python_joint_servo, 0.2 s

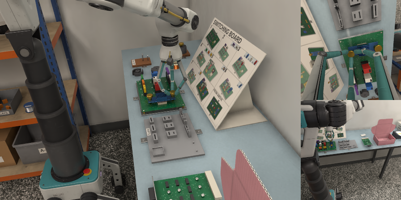R joints 85 35 -115 82 -90 61 89, 536 -145 45, 0 1 -100, -75 66 1, 18, tips 0 -15 198, 14 9 199, -12 8 199. Torso joints 480. Base. Camera 388 -1090 616, 5 84 -53, 99 -12 -9
arm.servo_j([1.475, 0.611, -2.016, 1.426, -1.578, 1.058, 1.560])
arm.gripper.move(0.018)
arm.move_thumb(0.000, -0.015, 0.198)
arm.move_index(0.014, 0.009, 0.199)
arm.move_middle(-0.012, 0.008, 0.199)
torso.move(0.480)
base.move(0.000, 0.000, 0.000)

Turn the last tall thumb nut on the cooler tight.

arm.servo_j([1.475, 0.617, -2.012, 1.431, -1.581, 1.058, 1.805])
arm.gripper.move(0.023)
arm.move_thumb(0.000, 0.010, 0.189)
arm.move_index(-0.019, -0.011, 0.182)
arm.move_middle(0.019, -0.010, 0.183)
